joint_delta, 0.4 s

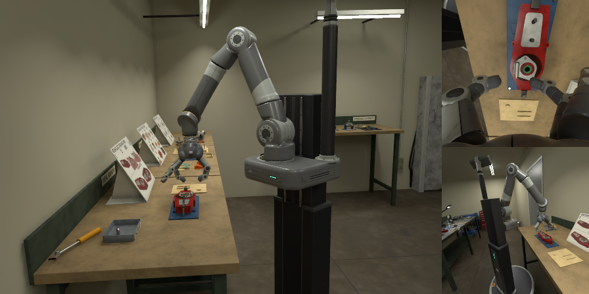R joints 81 17 20 131 -21 37 -28, 242 -347 1000, 0 0 -100, 83 -56 1, 54, tips 0 -40 163, 30 124 157, 0 38 165, -30 124 157. Torso joints 844. Base. Camera 1044 966 1419, -59 -79 -17, -80 60 -3

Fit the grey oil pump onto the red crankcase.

R519439514506526563442501t500499500i500500500m500501500r500500500
